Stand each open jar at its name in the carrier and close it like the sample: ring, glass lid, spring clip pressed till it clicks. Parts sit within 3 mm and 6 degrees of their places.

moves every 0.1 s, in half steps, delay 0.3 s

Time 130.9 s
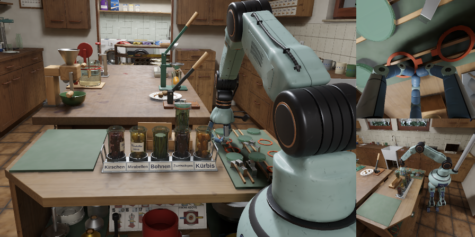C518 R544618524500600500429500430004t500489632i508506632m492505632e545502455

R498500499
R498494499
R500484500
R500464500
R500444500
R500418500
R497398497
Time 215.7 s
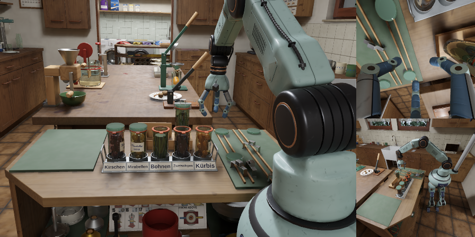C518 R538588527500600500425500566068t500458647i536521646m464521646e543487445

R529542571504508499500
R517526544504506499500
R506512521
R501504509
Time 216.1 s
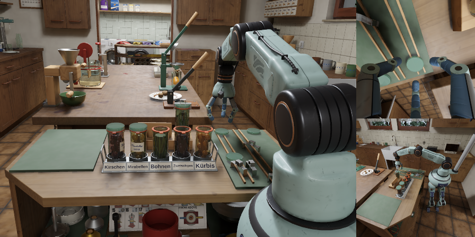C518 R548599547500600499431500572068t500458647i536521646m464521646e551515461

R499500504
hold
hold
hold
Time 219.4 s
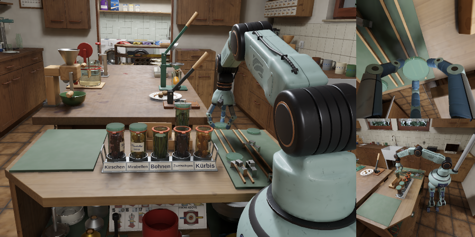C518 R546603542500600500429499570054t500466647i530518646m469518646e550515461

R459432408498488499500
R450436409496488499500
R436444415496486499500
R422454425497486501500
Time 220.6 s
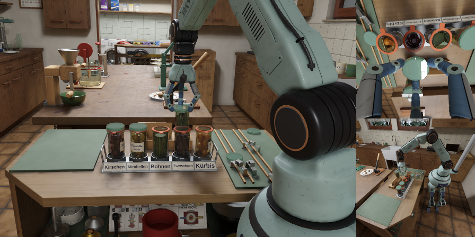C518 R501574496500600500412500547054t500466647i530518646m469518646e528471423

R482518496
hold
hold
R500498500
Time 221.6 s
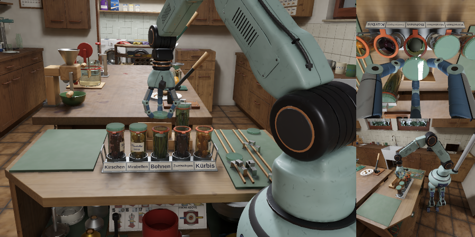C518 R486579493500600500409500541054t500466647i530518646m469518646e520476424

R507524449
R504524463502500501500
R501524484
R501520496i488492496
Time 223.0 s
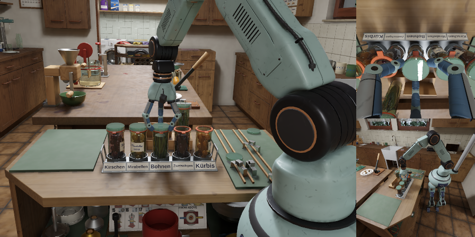C518 R487587483499600501409499542055t500465646i531518646m468518646e519473419

Rt500498500
Ri501501500m499500500
hold
Rt500499500
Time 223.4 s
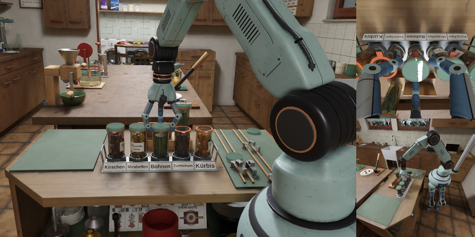C518 R487587483499600500409499542064t500460646i534520646m465521646e519473419

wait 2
R500482500
R506464500t500499500i501501500
R533444503500496500500
R564434505498492499500
R594450504499490497500
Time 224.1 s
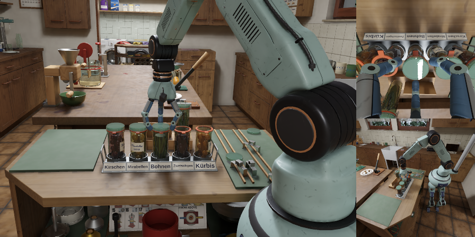C518 R487585483499600501409499541066t500459646i535520646m464521646e519473419

R612478506501488498500
R620498507501486498500
R622510508499486497500
R622520508499486497500
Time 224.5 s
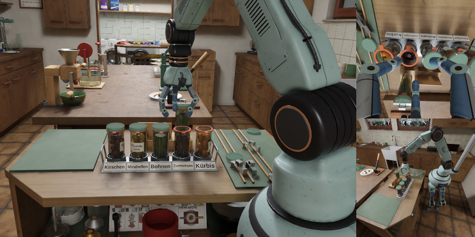C518 R503574484499600500407499536067t500458646i536521646m464521646e527466414

R619532509499486497500
R614550507501486498500
R601566507501488498500
R578584505501490498500
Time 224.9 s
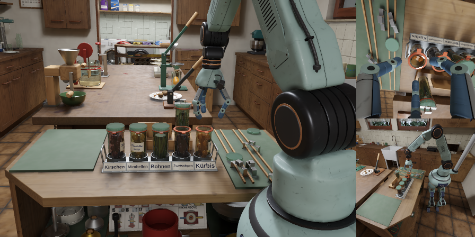C518 R529576485499600500403499526067t500458646i536521646m464521646e538463415

R554592503501494498500
R529576501
R511550499
R503526499501500498500
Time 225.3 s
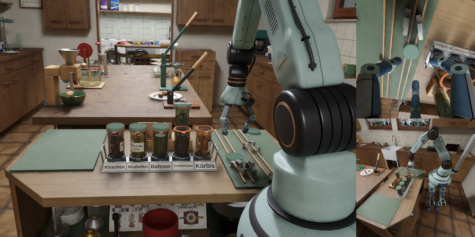C518 R549592487499600500402499517067t500458646i536521646m464521646e545466424

hold
hold
hold
hold
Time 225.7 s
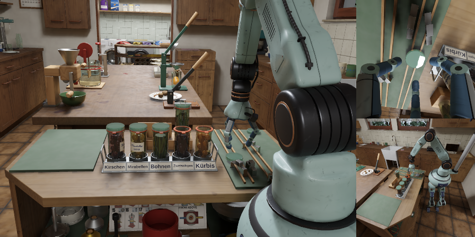C518 R551601487500600500401500517067t500458646i536521646m464521646e547471431

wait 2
R499512502500494500500
R499528502500486500500
R501546503500482500500
R501556503500482500500
R499548502
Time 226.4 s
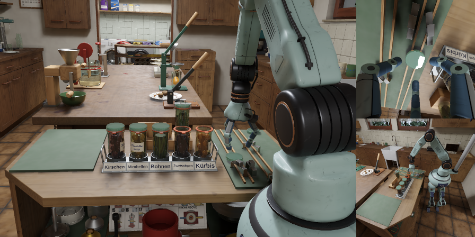C518 R551603487500600500401500514067t500458646i536521646m464521646e546472432

R500532500500496500500
R501514498
hold
R500500500
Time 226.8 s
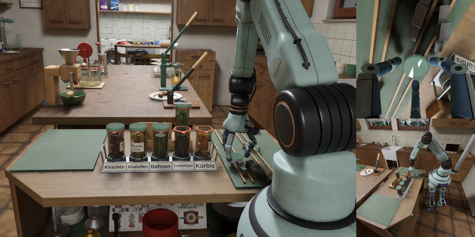C518 R551613487500600499400500504067t500458646i536521646m464521646e546478438

Rt500505500i496498500m504498500
hold
Rt500505500i497498500
Rt500505500i497498500m503497500
Rt500501500i497498500m503497500
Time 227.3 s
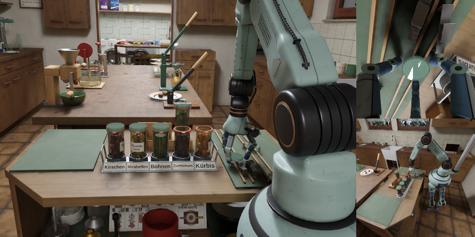C518 R551614487500600500400500503065t500459646i535521646m465520646e546479439

Rt500499500i501500500m503497500
Rm504497500
Rm504497500
Rm504496500
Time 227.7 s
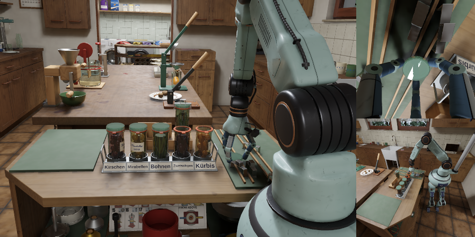C518 R551614487500600500400500503058t500464647i532519646m468520646e546479439

Rm504496500
Rt500503500i497498500m503496499
Rt500507498i491495498m508493496
Rt500511497i486492496m514490494
Rt500511497
hold
Rm513490495
Ri487492496
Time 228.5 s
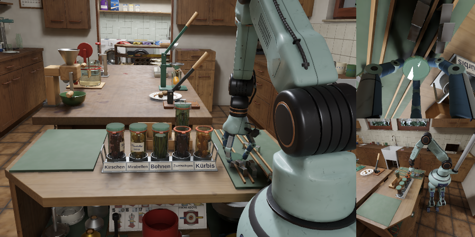C518 R551614487500600500400500503054t500465646i532519646m472519646e546479439

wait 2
R501482498
R500458500
R497424501500502500500
R489398501500504500500
R473386504500506500500
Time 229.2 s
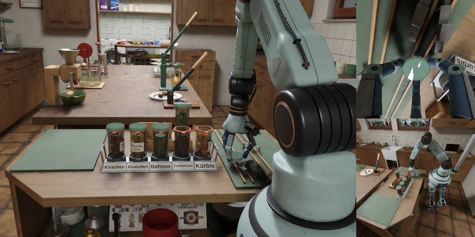C518 R551612487500600500400500503054t500465646i532519646m472518646e546478438

R456388506500510500500
R428402512500518500500
R406424517497524501500
R387454521497526501500
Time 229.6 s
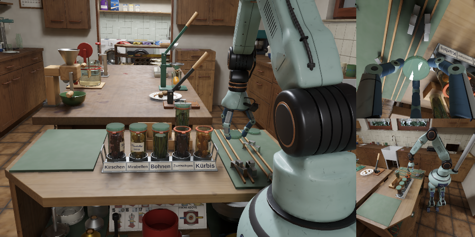C518 R548590488500600500400500507054t500465646i531519646m472518646e546468427

R378478522499528502500
R379494520499530502500
R388504519499528502500
R419516515499520502500
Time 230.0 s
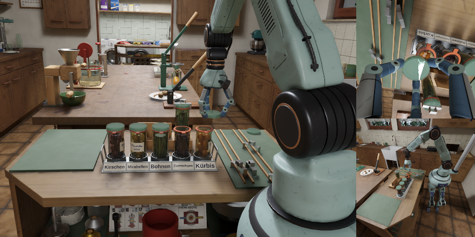C518 R527576491501600500403501524054t500465646i531519646m472518646e539465419

R455522508499510502500
R482516504501504503500m513492496
hold
hold
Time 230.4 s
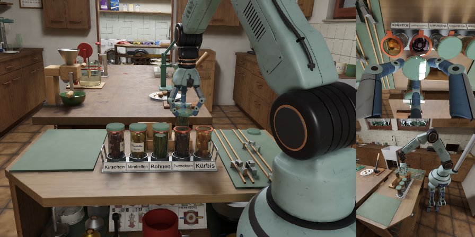C518 R506578495501600499409501541054t500465646i531519646m472518646e529471423

hold
R500500500
hold
hold
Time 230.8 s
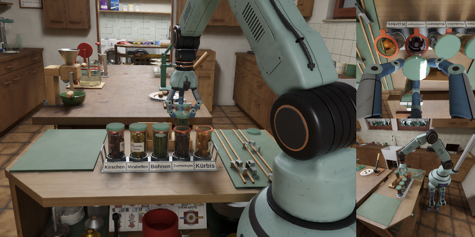C518 R505579495500600500409500542054t500465646i531519646m472518646e528472424

R502506488
R502512475
R501518458
R502522450
R502526463
R501524484
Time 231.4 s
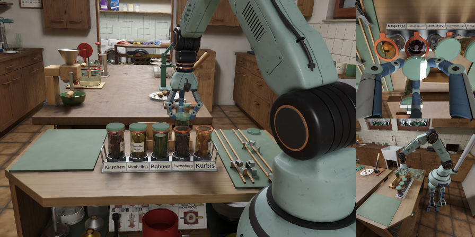C518 R505580493500600500409500542054t500465646i531519646m472518646e528471422

R502520494498500499500
R501514498
hold
R500502500
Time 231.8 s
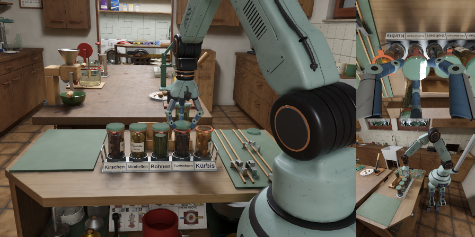C518 R506586485500600500409500542054t500465646i531519646m472518646e527469420

hold
hold
Rt500505499i494496499m506496499
Rt500501500i499500500m500500501
Rt500498500i502501500m498501500
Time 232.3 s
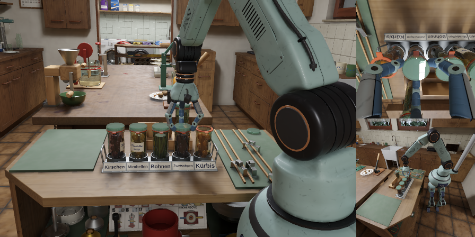C518 R506587485500600499409500542055t500464646i532519646m471518647e527470420

Rt500496500i503502500m497502500
Rt500496500i503502500
Ri502501500m497502500
Ri501500500m496501500
Rt500499500
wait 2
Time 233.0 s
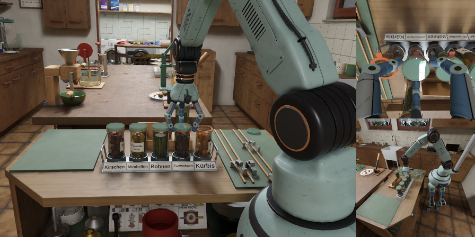C518 R506587485500600499409500542063t500460646i535521646m468521647e527470421

hold
R503484499
R512468496
R544462481500504500500
R579468466500508500500t500506500i496497500m505496500
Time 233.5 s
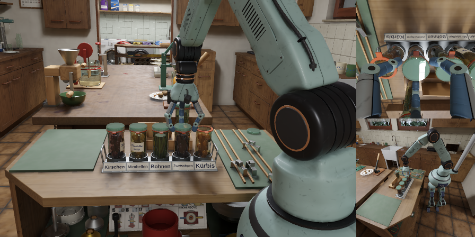C518 R506587485500600499409500542065t500459646i535521646m465521647e527470420

R603484457500510500500t500512500i490494500m510493500
R613502454499512497500t500512500m511494500
R615514452499512497500t500505500i491495500m505497500
R615518452499512497500t500504500i496498500m504498499
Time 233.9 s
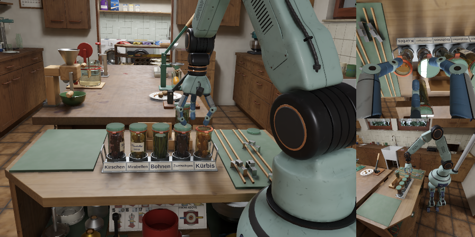C518 R518580480499600500411499545059t500463646i533519646m467519647e532464414

R615522452498512499500t500501500i499500500m501499499
R613526452498512499500t500508498i492495497m511494496
R613530452499512497500t500501500i499499500m502499500
R613530454499512497500t500508497i490494496m509495496
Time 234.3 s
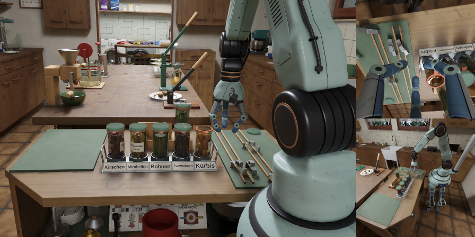C518 R542583469499600499415500553039t500472646i524514646m476514646e542458409

R610534457499510497500t500498501i502501502m496502502
R600538460499510497500i503502502m496502502
R569534471
R540530482499504496500
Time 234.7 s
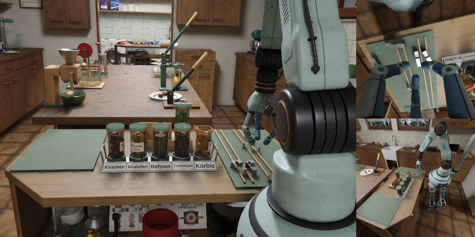C518 R566589459499600499420500560025t500479645i518510644m483510644e552457408

R517518493
hold
R502500501500500500500
hold
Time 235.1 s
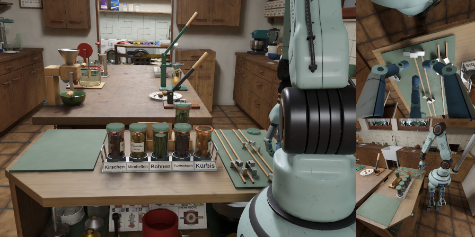C518 R579595454500600498423501564035t500475646i522513647m478513646e560458413

hold
hold
hold
R501512498
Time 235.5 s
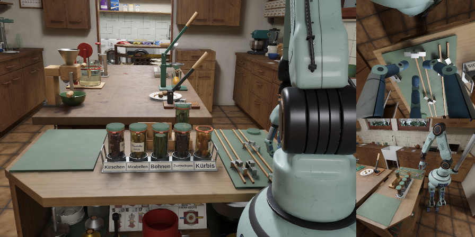C518 R579596454500600498423501564035t500475646i522513647m478513646e561459413

R501528496503500499500
R503544497
R503554497502500501500
R503548497502500501500
R503532499
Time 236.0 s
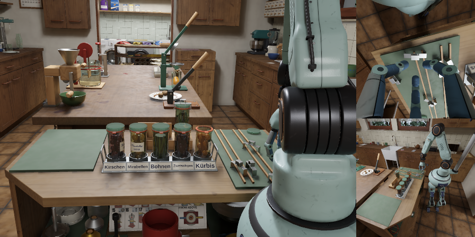C518 R580600453500600499423501564035t500475646i522513647m478513646e561460415

R501514498
R498504499
hold
R500500500t500505500i496497500m504498500
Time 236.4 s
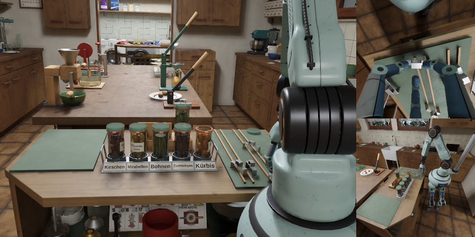C518 R580608453500600500423500564035t500475646i522513647m478513646e564465424

hold
Rt500505500i495497500m504498500
Rt500505500i495498500m504498500
Rt500500501i499500500m504498500
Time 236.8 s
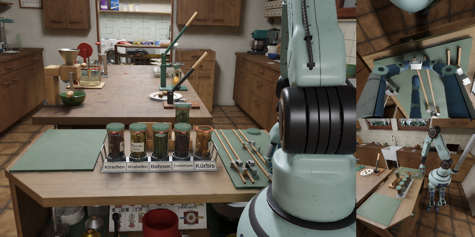C518 R580609453500600500423500564031t500477646i521512647m479512647e564465424

Rt500499500m504497500
Rm504497500
Rm504497500
Rm505498500
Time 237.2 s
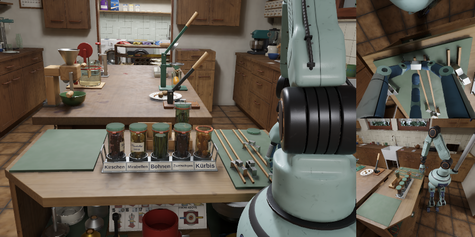C518 R580608453500600500423500564024t500480647i518511647m484509647e564465424

Rm505498500
Rm505497500
Rm505497500
Rm505497500
